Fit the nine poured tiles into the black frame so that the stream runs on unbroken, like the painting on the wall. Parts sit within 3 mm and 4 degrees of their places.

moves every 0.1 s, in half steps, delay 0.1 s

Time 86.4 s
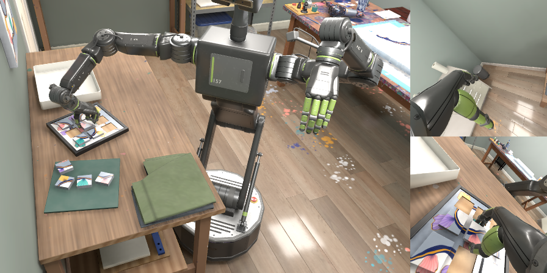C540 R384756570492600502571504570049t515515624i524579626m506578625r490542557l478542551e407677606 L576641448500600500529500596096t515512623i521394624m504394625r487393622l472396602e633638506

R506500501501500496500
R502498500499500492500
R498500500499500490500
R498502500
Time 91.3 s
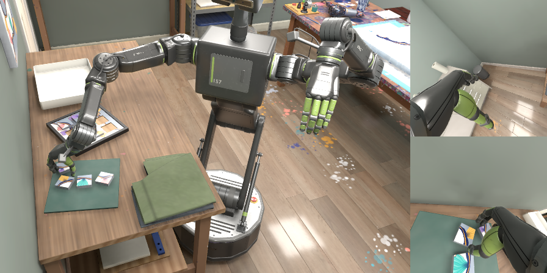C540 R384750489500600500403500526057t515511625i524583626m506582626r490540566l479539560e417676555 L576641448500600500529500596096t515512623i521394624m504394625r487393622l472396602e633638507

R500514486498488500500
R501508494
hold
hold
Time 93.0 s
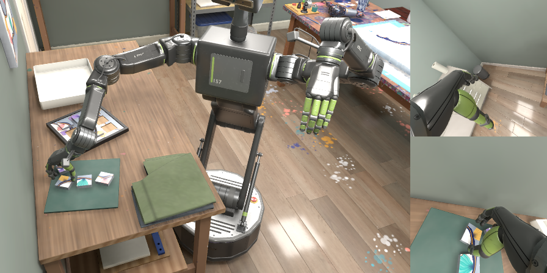C540 R384752486501600499402501518057t515511625i524583626m506582626r490540566l479539560e418678554 L576641448500600500529500596096t515512623i521394624m504394625r487393622l472396602e633638507

R500498502
hold
hold
R502504502
R502512502
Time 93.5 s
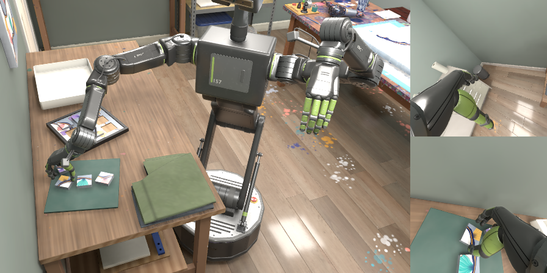C540 R384753486501600499402501518057t515511625i524583626m506582626r490540566l479539560e418678554 L576641448500600500529500596096t515512623i521394624m504394625r487393622l472396602e633638507

R502518502
R502520502
R500516500
R500510500
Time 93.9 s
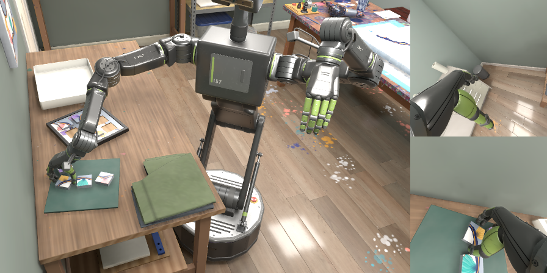C540 R384757486501600500402501518057t515511625i524583626m506582626r490540566l479539560e419680553 L576641448500600500529500596096t515512623i521394624m504394625r487393622l472396602e633638507

R502504502
hold
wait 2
Rt500505500i500495500m500495500
hold
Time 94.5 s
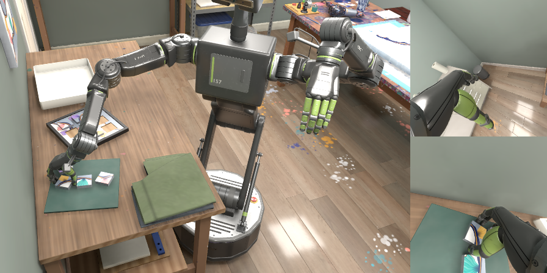C540 R384758486501600499402501518057t515511625i524583626m506582626r490540566l479539560e419681553 L576641448500600500529500596096t515512623i521394624m504394625r487393622l472396602e633638507

Rt500500499i500499500m500499500
Rt500507499i500497499m500496498r500500499l500500499
Rt501516498i499493499m500492498r500500497l501500497
Rt501522497i499490499m500489498
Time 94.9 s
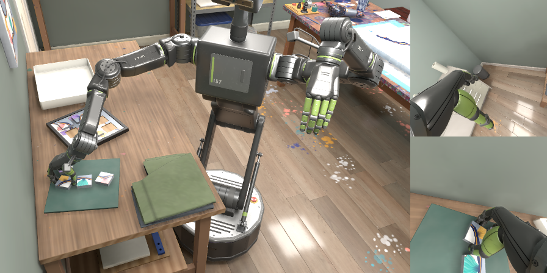C540 R384758486501600499402501518050t515514624i524579625m506579625r490540566l479539559e419681553 L576641448500600500529500596096t515512623i521394624m504394625r487393622l472396602e633638507

R502492502t501519497i499492499m500491498r500500497l501501497
R502482502t501517497i500491499r500500497
R499470506t500512498i500493499m500492498r500500497l500500498
R500460512500502500500t500510499i500495500m500494499r500500497l500500498
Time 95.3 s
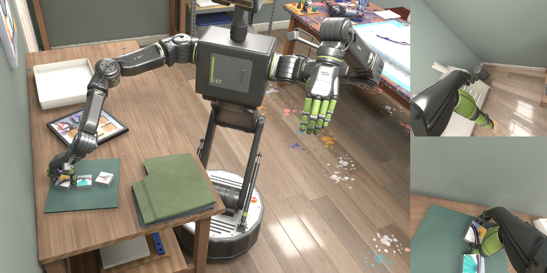C540 R384757486500600499402501518047t515516624i523578625m506578625r490540562l479540556e419680553 L576641448500600500529500596096t515512623i521394624m504394625r487393622l472396602e633638507

R500456530500506500500t500508499i500496500m500495499l500500498
R500464557500510500500t500507499m500496499r500501498l500501498
R500478583500512500500t500506499i500497499
R499488603500516498500t500506500i499498500m500497500r500502499
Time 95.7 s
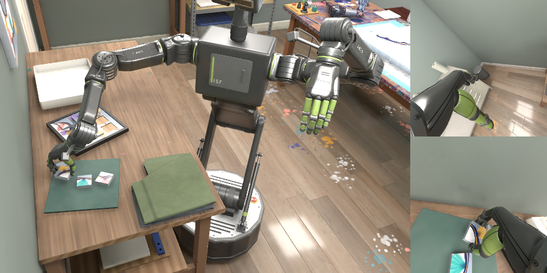C540 R384749492500600499402500522049t515515624i524578626m506578625r490540559l479540553e415675560 L577641448500600500529500596096t515512623i521394624m504394625r487393622l472396602e633638507

R499494617500520498500t500506500r499501500l500500501e467488588
R500496625502520500500t500508500m500496500e472490597
R499498631502522500500i500497499m500495499e477498604
R499498635500522500500t500506499e484504609
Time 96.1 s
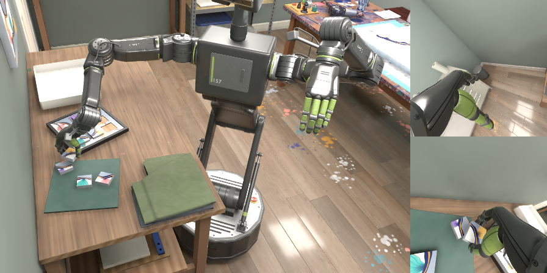C540 R384747516500600499406500535049t515515625i523578626m507578626r490542558l478541553e408673580 L576641448500600500529500596096t515512623i521394624m504394625r487393622l472396602e633638507

R499496633500522500500i500498500m500496499
R501498634500522498500t500505499m500497499r500500501
R499498635502522498500t501507499i500497500m500496499
R499496635502522500500
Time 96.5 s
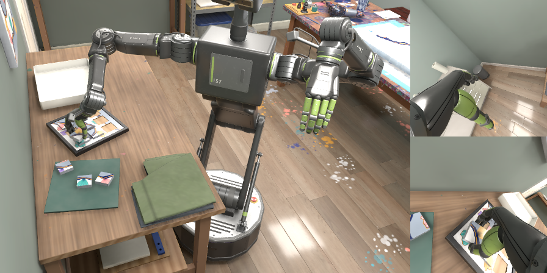C540 R383747545500600499413501550049t515514624i524578626m507578626r490542559l478541554e407674605 L576641448500600500529500596096t515512623i521394624m504394625r487393622l472396602e633638507

R500496627500522500500r500500499e535514610
R500496623500522500500e541516607
R500498611500518500500e543512591
R502502601502516500500e543504579
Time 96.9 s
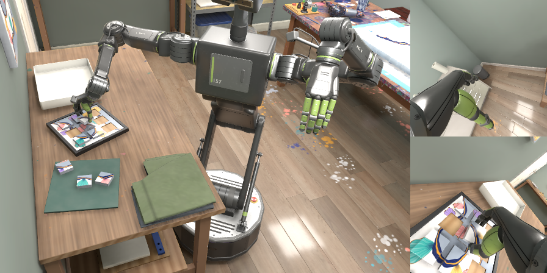C540 R383747573500600499423501563049t516514624i524578626m507578626r490542559l478540554e414677630 L576641448500600500529500596096t515512623i521394624m504394625r487393622l472396602e633638506

R500508583502514500500e538502562
R501516563500510500500e529502540
R500522542500508500500e517500523
R501524522e507502509
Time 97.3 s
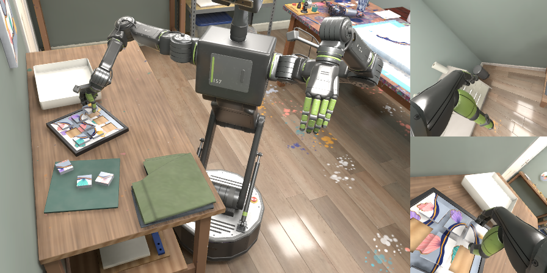C540 R383749591500600499429501571049t516514624i524578625m507578626r490541559l478540554e422678643 L576641449500600500529500596096t515512623i521394624m504394625r487393622l472396602e633638506

R501518506
R502508500
hold
hold
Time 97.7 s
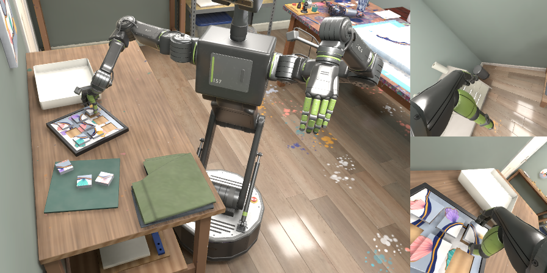C540 R383753594500600499431500572049t516514624i524578625m507578626r490541559l478540554e423678644 L576641449500600500529500596096t515512623i521394624m504394625r487393622l472396602e633638506

hold
hold
R500498498
R501498496
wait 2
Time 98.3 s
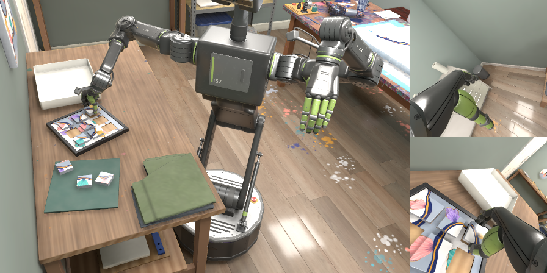C540 R383753594500600499431500572049t516514624i524578625m507578626r490541559l478540554e423678644 L576641449500600500529500596096t515512623i521394624m504394625r487393622l472396602e633638506

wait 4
R504506501495498503500
R506514501489496505500
R506514503491496505500
R504508503
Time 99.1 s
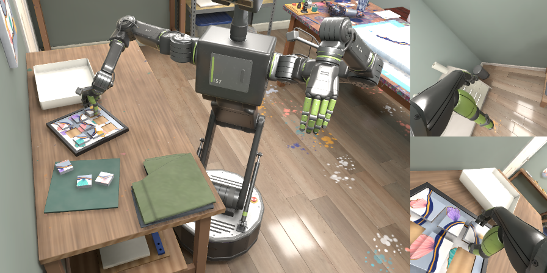C540 R384755594498600496430502571049t516514624i524578625m507578626r490541559l478540554e424678645 L576641448500600500529500596096t515512623i521394624m504394625r487393622l472396602e633638506

R501502504
R501500506
R501500504504500499500
R502500500508500499500
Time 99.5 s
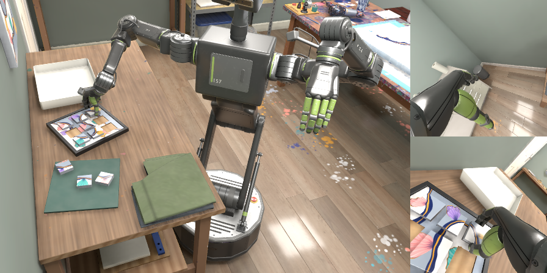C540 R384757595497600494429502570049t516514624i524578625m507578626r490541559l478540554e425678646 L576641449500600500529500596096t515512623i521394624m504394625r487393622l472396602e633638506

R501500496510500501500
R501502496508500501500
hold
hold
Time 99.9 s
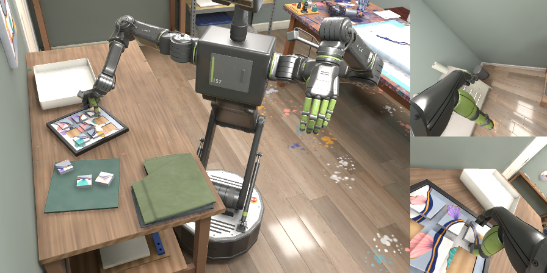C540 R384757594497600500429498570049t516514624i524578625m507578625r490541559l478540554e422677643 L576641449500600500529500596096t515512623i521394624m504394625r487393622l472396602e633638506

R502498500t499507500i500498500
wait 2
Rt499503500i500499500m500498500
Rt500500499i500499500m500499500
Rt500498500i500502500m500502500
